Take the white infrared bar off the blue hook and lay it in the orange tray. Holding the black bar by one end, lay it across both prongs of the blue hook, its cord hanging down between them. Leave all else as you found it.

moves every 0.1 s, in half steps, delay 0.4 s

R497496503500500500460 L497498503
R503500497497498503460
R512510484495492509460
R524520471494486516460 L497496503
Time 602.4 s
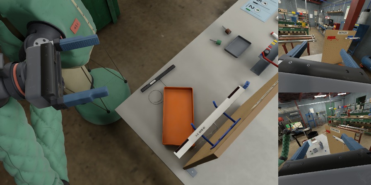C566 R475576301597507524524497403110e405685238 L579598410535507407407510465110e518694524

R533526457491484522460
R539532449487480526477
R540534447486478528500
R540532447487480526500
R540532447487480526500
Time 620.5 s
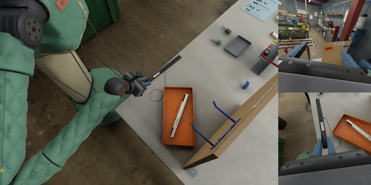C566 R490710358556569546563501423017e376661239 L579563410535507407407510465110e518659524

hold
hold
hold
hold
hold
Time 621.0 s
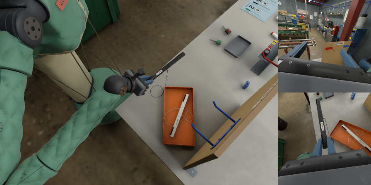C566 R493700355556569546564501423017e377653237 L579563410535507407407510465110e518659524

hold
R506478497
R515456489
R523434481499498499500
R527418473500498497500
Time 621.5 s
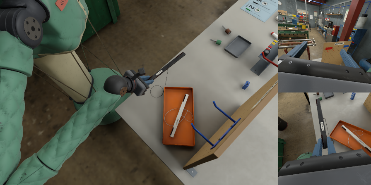C566 R493700355556569547564501423017e377653237 L579563410535507407407510465110e518659524

R524406468501498499500
R517402464501498499500
R508402461
R500404459500498500500
R490410458
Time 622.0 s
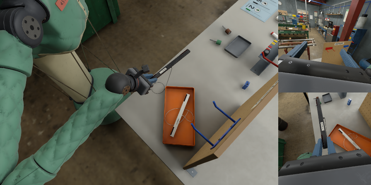C566 R498687351556569547564500423017e379645235 L579563410535507407407510465110e518659524

R482412457500498497500e452366508
R475418456500498497500e444370520
R471422455500498500500e442392525
R472426448500498500500
R479426437500496500500
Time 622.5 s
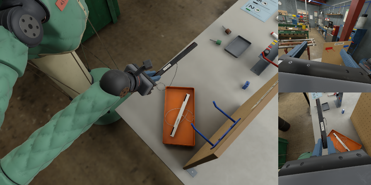C566 R500662339555569548565500424017e372615233 L579563410535507407407510465110e518659524

R484426431
R488426430
R491426430500498500500
R492426428
R498426425500498500500
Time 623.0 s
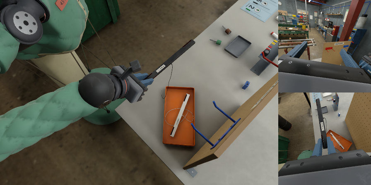C566 R493641325554568549567499426017e352584241 L579563411535507407407510465110e518659524

R506434425500498500500
R519442423
R530452422
R538464432
R538474440
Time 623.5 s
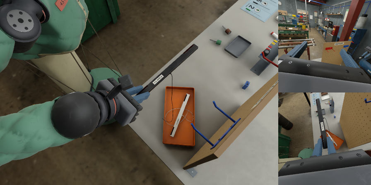C566 R492621304553568550568500427017e339583245 L579563410535507407407510465110e518659524

R532484459
R520490475499500499500
R511492488
R501494499
hold
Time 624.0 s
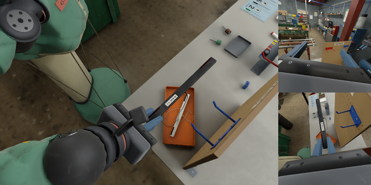C566 R500610284553568551569500428017e346589241 L579563410535507407407510465110e518659524

hold
hold
hold
R509496490
R522496476
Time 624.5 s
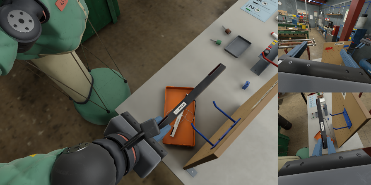C566 R503609280553568550569500428017e349591240 L579563411535507407407510465110e518659524

R532498467
R536502463500500503500
R535506464
R530514470
R518520481
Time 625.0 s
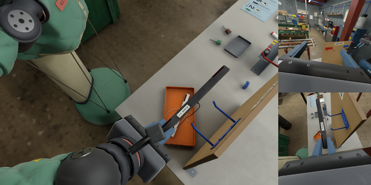C566 R506609277553568550569499428017e352594239 L579563411535507407407510465110e518659524

R505526491
R497520500
R497514503 L496496504
R497506503
hold
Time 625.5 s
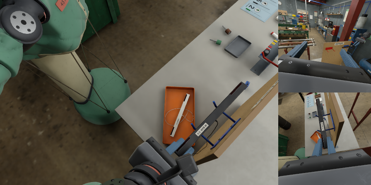C566 R515613268552569551569501428017e363604235 L580563410535507407407510465110e518659524

hold
hold
hold
R496498504497500500519
hold
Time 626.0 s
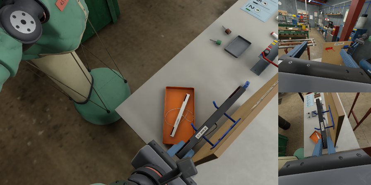C566 R516617267552569551569500428017e362603235 L579563410535507407407510465110e518659524

hold
hold
R496496502500500500500
hold
hold
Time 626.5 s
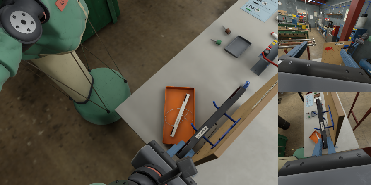C566 R516617267553569550569500428017e362603235 L579563410535507407407510465110e518659524

hold
hold
hold
hold
R496496504
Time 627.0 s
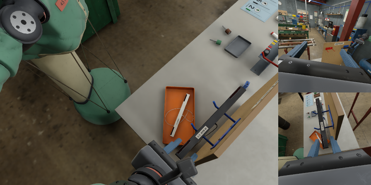C566 R516617267552569550569500428036e362603235 L579563410535507407407510465110e518659524

hold
hold
hold
R487482496
R478466491
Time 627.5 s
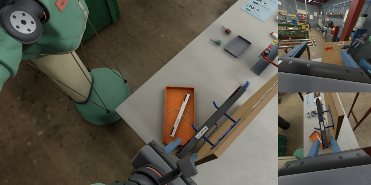C566 R516617267552569550569500428036e362603235 L579563410535507407407510465110e518659524

R463450490
R448442498
R435452524
R429468549
R430478556
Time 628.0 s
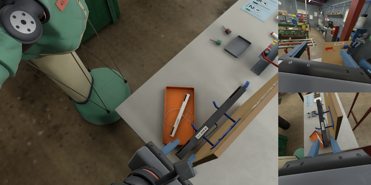C566 R514614266553569550569500428036e360601236 L579563410535507407407510465110e518659524

R440484551
R455490537
R471494525
R485496513 L500498503
hold
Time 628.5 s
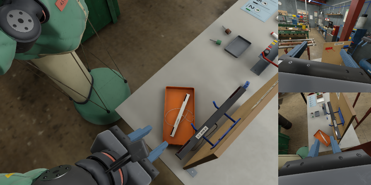C566 R498604273553569550569500428036e343587242 L579562411535507407407510465110e518659524

hold
L496496504
hold
hold
R497496503
